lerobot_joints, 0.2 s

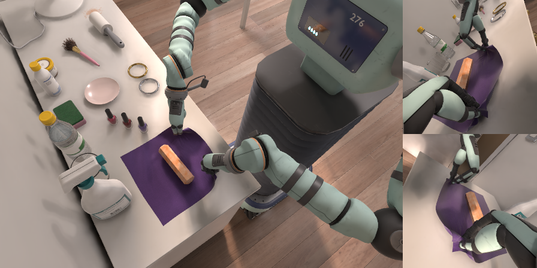R joints 31 46 -42 111 66 -67 24, 440 -130 31, 1 1 -100, 67 75 1, 0, tips 15 35 105, 17 46 105, 6 41 107. L joints 49 40 -65 110 52 -69 59, 429 36 31, 0 0 -100, -75 66 0, 0, tips 12 -31 105, 18 -41 105, 4 -38 105. Torso joints 273. Base. Camera 610 224 718, -28 -39 -88, -83 55 2
{"right_j1.pos": 31.2, "right_j2.pos": 45.9, "right_j3.pos": -42.0, "right_j4.pos": 110.8, "right_j5.pos": 65.9, "right_j6.pos": -67.5, "right_j7.pos": 24.2, "right_grip.pos": 0, "right_thumb_x.pos": 14.6, "right_thumb_y.pos": 34.9, "right_thumb_z.pos": 105.2, "right_index_x.pos": 17.4, "right_index_y.pos": 45.5, "right_index_z.pos": 105.1, "right_middle_x.pos": 6.2, "right_middle_y.pos": 41.0, "right_middle_z.pos": 107.0, "left_j1.pos": 49.1, "left_j2.pos": 39.9, "left_j3.pos": -65.2, "left_j4.pos": 110.4, "left_j5.pos": 51.6, "left_j6.pos": -69.1, "left_j7.pos": 58.8, "left_grip.pos": 0, "left_thumb_x.pos": 12.4, "left_thumb_y.pos": -31.3, "left_thumb_z.pos": 105.5, "left_index_x.pos": 17.9, "left_index_y.pos": -41.0, "left_index_z.pos": 105.1, "left_middle_x.pos": 4.3, "left_middle_y.pos": -37.8, "left_middle_z.pos": 105.1, "t1.pos": 272.6, "forward.pos": 0.0, "left.pos": 0.0, "turn_left.pos": 0.0}

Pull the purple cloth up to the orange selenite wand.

{"right_j1.pos": 35.0, "right_j2.pos": 46.9, "right_j3.pos": -42.4, "right_j4.pos": 108.0, "right_j5.pos": 73.9, "right_j6.pos": -68.8, "right_j7.pos": 21.2, "right_grip.pos": 0, "right_thumb_x.pos": 14.6, "right_thumb_y.pos": 57.1, "right_thumb_z.pos": 95.5, "right_index_x.pos": 16.5, "right_index_y.pos": 34.2, "right_index_z.pos": 100.0, "right_middle_x.pos": 4.2, "right_middle_y.pos": 31.8, "right_middle_z.pos": 101.9, "left_j1.pos": 51.8, "left_j2.pos": 41.4, "left_j3.pos": -64.9, "left_j4.pos": 108.6, "left_j5.pos": 58.3, "left_j6.pos": -66.3, "left_j7.pos": 53.8, "left_grip.pos": 0, "left_thumb_x.pos": 14.9, "left_thumb_y.pos": -55.2, "left_thumb_z.pos": 95.3, "left_index_x.pos": 15.8, "left_index_y.pos": -25.4, "left_index_z.pos": 97.3, "left_middle_x.pos": 4.3, "left_middle_y.pos": -31.5, "left_middle_z.pos": 101.1, "t1.pos": 272.7, "forward.pos": 0.0, "left.pos": 0.0, "turn_left.pos": 0.0}
